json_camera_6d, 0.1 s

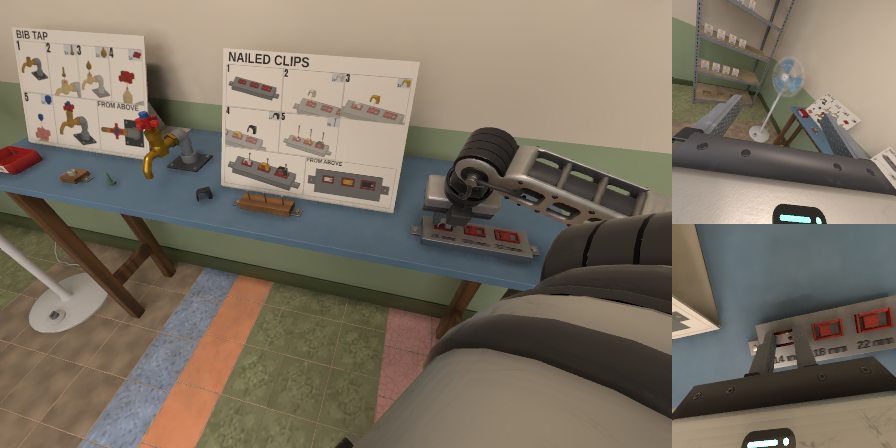R 218 -9 570, 11 37 92, 97 16 -18, 25. L -566 133 -126, -71 -44 55, 68 -66 34, 110. Head -40 44. Camera 431, 0 -71 -70
{"right": {"position": [0.218, -0.009, 0.570], "rotation": [0.211, -0.915, 0.344, 0.971, 0.157, -0.178], "gripper": 0.025}, "left": {"position": [-0.566, 0.133, -0.126], "rotation": [-0.213, -0.610, -0.763, 0.676, -0.656, 0.336], "gripper": 0.110}, "head": [-0.698, 0.775]}

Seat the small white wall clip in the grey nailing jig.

{"right": {"position": [0.218, -0.007, 0.572], "rotation": [0.211, -0.914, 0.346, 0.972, 0.157, -0.178], "gripper": 0.000}, "left": {"position": [-0.566, 0.133, -0.126], "rotation": [-0.213, -0.610, -0.763, 0.675, -0.656, 0.337], "gripper": 0.110}, "head": [-0.698, 0.775]}
